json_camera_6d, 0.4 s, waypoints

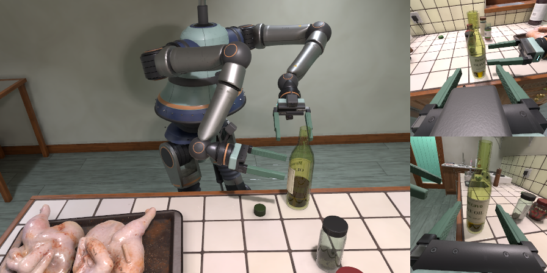R 206 80 857, 96 20 -19, -26 47 -84, 80. L 262 0 929, -8 79 -61, -99 -1 12, 80. Camera 1539, -6 -87 -49
{"right": {"position": [0.206, 0.080, 0.857], "rotation": [0.083, -0.859, -0.506, -0.264, 0.470, -0.842], "gripper": 0.080}, "left": {"position": [0.262, 0.000, 0.929], "rotation": [-0.085, -0.612, -0.786, -0.993, -0.010, 0.115], "gripper": 0.080}}

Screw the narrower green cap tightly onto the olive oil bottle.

{"right": {"position": [0.187, 0.089, 0.856], "rotation": [0.015, -0.984, -0.175, 0.092, 0.176, -0.980], "gripper": 0.080}, "left": {"position": [0.261, 0.000, 0.928], "rotation": [-0.086, -0.612, -0.786, -0.993, -0.010, 0.116], "gripper": 0.080}}
